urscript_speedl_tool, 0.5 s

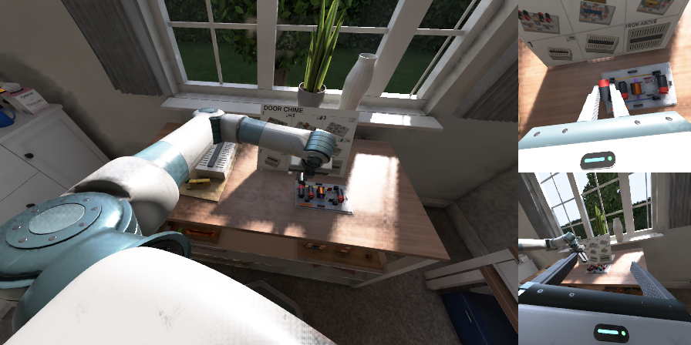R 498 337 -99, -17 7 98, 91 38 13, 128. L 170 542 437, 5 93 37, 99 0 -15, 24. Base. Head 30 50. Camera 651, 0 76 65, 100 0 0

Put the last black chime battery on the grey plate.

speedl(in_tool([0.000, 0.001, 0.000, 0.00, 0.00, 0.00]), a=5) # right
rq_move(0) # right
speedl(in_tool([-0.029, 0.201, 0.041, 0.01, -0.01, -0.02]), a=5) # left
rq_move(254) # left
set_base([0.000, 0.000, 0.000])
set_head([0.00, 0.00])
